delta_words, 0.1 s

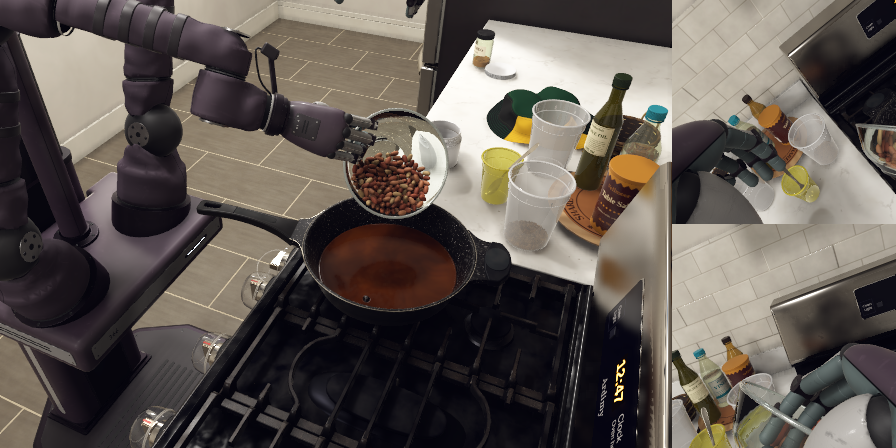R 46 504 844, 61 51 61, 75 -10 -66, 0, tips 19 38 138, 22 54 142, 4 46 139, -12 43 135, -28 57 120. L 68 354 1013, 0 100 0, -91 0 41, 114, tips 15 24 137, 21 -109 141, 4 -109 140, -13 -110 136, -28 -111 118. Camera 760, 0 65 76, 100 0 0

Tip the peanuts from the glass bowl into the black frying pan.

R up 2 tipright 1 open 1t489521491i497479489m500495497r500498499l500500500 L right 0 tipaway 0
